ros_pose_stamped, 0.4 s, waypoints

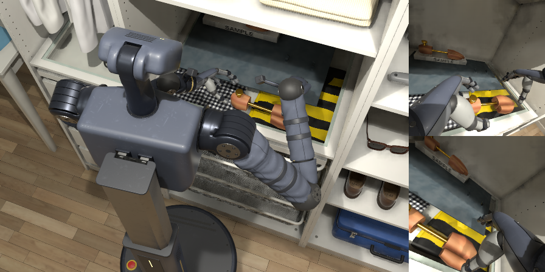R 414 -345 1058, -1 1 -100, 98 -17 -1, 96, tips 15 -12 123, 21 105 124, 4 106 126, -13 107 122, -28 104 102. L 385 -143 1084, -10 -82 -56, -99 12 0, 73, tips 15 -3 125, 24 -91 126, 6 -91 126, -10 -40 66, -22 -39 59. Base. Camera -547 -357 2424, 48 16 -86, 26 -97 -4
right_pose: {position: {x: 0.4144, y: -0.3448, z: 1.0578}, orientation: {x: -0.766, y: -0.643, z: 0.001, w: 0.005}}
right_gripper: {position: 0.0960}
right_thumb: {thumb_x: 0.0150, thumb_y: -0.0117, thumb_z: 0.1228}
right_index: {index_x: 0.0206, index_y: 0.1049, index_z: 0.1245}
right_middle: {middle_x: 0.0035, middle_y: 0.1057, middle_z: 0.1255}
right_ring: {ring_x: -0.0130, ring_y: 0.1071, ring_z: 0.1219}
right_little: {little_x: -0.0283, little_y: 0.1044, little_z: 0.1022}
left_pose: {position: {x: 0.3848, y: -0.1430, z: 1.0837}, orientation: {x: 0.587, y: -0.661, z: 0.311, w: 0.350}}
left_gripper: {position: 0.0729}
left_thumb: {thumb_x: 0.0152, thumb_y: -0.0029, thumb_z: 0.1245}
left_index: {index_x: 0.0238, index_y: -0.0908, index_z: 0.1259}
left_middle: {middle_x: 0.0059, middle_y: -0.0907, middle_z: 0.1257}
left_ring: {ring_x: -0.0099, ring_y: -0.0403, ring_z: 0.0656}
left_little: {little_x: -0.0217, little_y: -0.0394, little_z: 0.0592}
base: {forward: 0.0000, left: 0.0000, turn_left: 0.000}

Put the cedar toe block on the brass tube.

right_pose: {position: {x: 0.4156, y: -0.3445, z: 1.0566}, orientation: {x: -0.766, y: -0.643, z: 0.001, w: 0.005}}
right_thumb: {thumb_x: 0.0150, thumb_y: -0.0117, thumb_z: 0.1226}
right_index: {index_x: 0.0205, index_y: 0.1062, index_z: 0.1243}
right_middle: {middle_x: 0.0036, middle_y: 0.1059, middle_z: 0.1255}
right_ring: {ring_x: -0.0129, ring_y: 0.1070, ring_z: 0.1219}
right_little: {little_x: -0.0281, little_y: 0.1039, little_z: 0.1025}
left_pose: {position: {x: 0.3850, y: -0.1432, z: 1.0835}, orientation: {x: 0.587, y: -0.661, z: 0.311, w: 0.350}}
left_gripper: {position: 0.0726}
left_thumb: {thumb_x: 0.0150, thumb_y: -0.0032, thumb_z: 0.1245}
left_index: {index_x: 0.0237, index_y: -0.0918, index_z: 0.1258}
left_middle: {middle_x: 0.0059, middle_y: -0.0913, middle_z: 0.1256}
left_ring: {ring_x: -0.0099, ring_y: -0.0402, ring_z: 0.0657}
left_little: {little_x: -0.0215, little_y: -0.0394, little_z: 0.0592}
base: {forward: 0.0000, left: -0.0001, turn_left: 0.000}
